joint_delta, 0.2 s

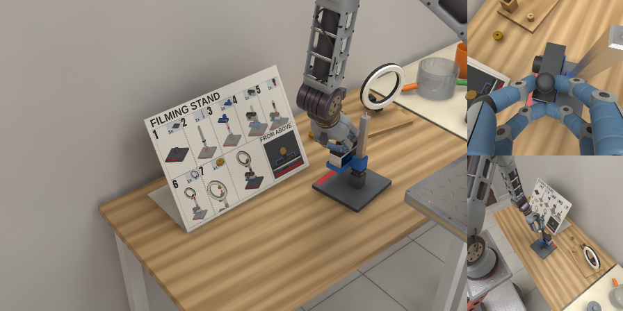R joints -32 46 128 -73 37 -101, 591 85 163, 22 -53 -82, -91 -41 2, 15, tips 19 -15 145, 18 16 145, -18 5 142, -18 -5 142. Torso joints 554. Camera -223 996 1030, 65 -47 -60, -60 -80 -2

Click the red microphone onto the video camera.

R506498503497488498485t499523489i500467483m500481489r500520488
